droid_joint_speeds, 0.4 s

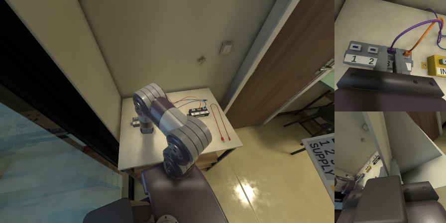R joints 41 17 29 85 -109 -93 77, 467 -264 335, 43 87 -22, 72 -48 -49, 7. L joints 112 -4 76 99 144 44 6, 3 572 71, 13 77 -62, 99 -17 0, 18. Torso joints 716. Base. Head 70 52. Camera -34 72 745, 21 58 -79, 94 -34 0

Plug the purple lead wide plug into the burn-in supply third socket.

[0.00, 0.00, 0.00, 0.00, 0.00, 0.00, 0.00, 1.00, 0.03, -0.14, -0.01, 0.14, 0.01, 0.00, -0.02, 0.81, 0.001, 0.000, 0.000, 0.000, 0.00, 0.00]
